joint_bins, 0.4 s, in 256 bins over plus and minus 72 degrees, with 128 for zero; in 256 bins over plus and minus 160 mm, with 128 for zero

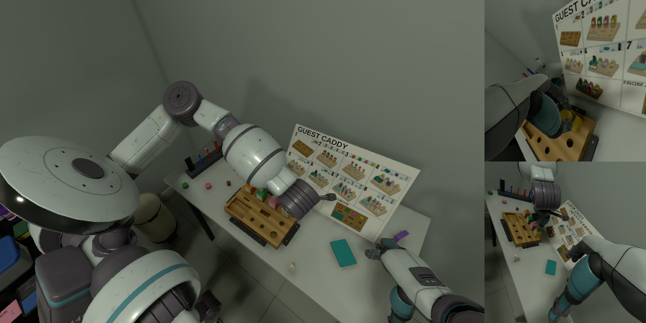R joints 25 69 60 116 103 -106 -14, 453 -566 1064, 0 1 -100, 83 56 0, 119, tips 21 -14 152, 30 130 154, 6 130 155. L joints 149 -9 -104 96 95 -104 151, 589 -246 908, 0 0 -100, -61 -79 0, 18, tips 22 -39 152, 34 -77 154, 9 -78 154. Torso joints 279. Camera 221 -454 1634, 45 50 -74, 63 -76 -13

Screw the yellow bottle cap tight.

128 128 128 128 128 128 128 255 128 128 128 128 128 128 128 128 128 116 146 139 151 87 145 68 8 128 128 128 128 128 128 128 128 128 127
